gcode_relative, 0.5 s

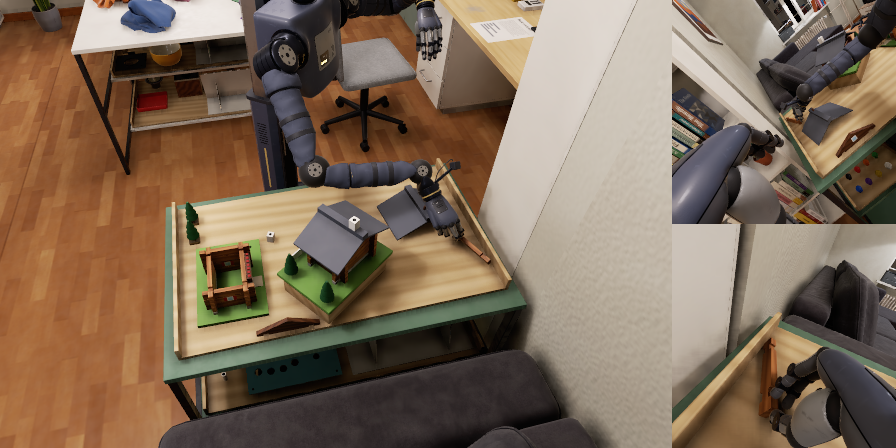R 684 -282 39, 36 12 -93, 64 -75 16, 7, tips 15 35 123, 25 60 126, 6 56 124, -10 41 58, -22 41 53. L 388 190 334, 13 -22 -97, -48 84 -26, 96, tips 15 12 123, 21 -106 124, 4 -106 125, -13 -107 122, -28 -104 102. Base. Camera 761 -1305 1144, -28 61 -74, 91 42 -1

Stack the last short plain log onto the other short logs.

T1 G91 G1 X-6.0 Y1.4 Z6.0 A-0.2 B-0.5 C0.9 S21.5
T1 M100 (thumb) -0.3 -9.6 1.5
T1 M100 (index) 1.9 13.1 1.5
T1 M100 (middle) 0.0 9.2 1.0
T1 M100 (ring) 0.1 -2.2 3.3
T1 M100 (little) 0.6 -2.0 2.7
